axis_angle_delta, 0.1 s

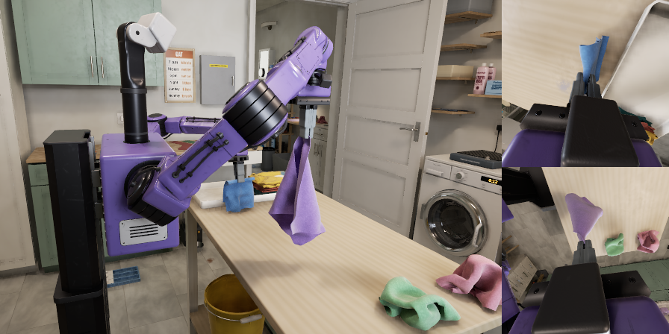R 451 -201 1230, -1 1 -100, 100 3 -1, 2. L 451 281 972, 1 -27 -96, -8 96 -27, 10. Base. Camera -8 -959 1357, 37 90 -24, 93 -37 2

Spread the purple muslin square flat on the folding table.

right position: 0.0 0.0 0.0; gripper: 0.0
left position: 0.0 -0.1 -1.3; rotation: -0.84 -0.22 -0.50 4.8; gripper: 0.5
base: 0.0 0.0 0.0
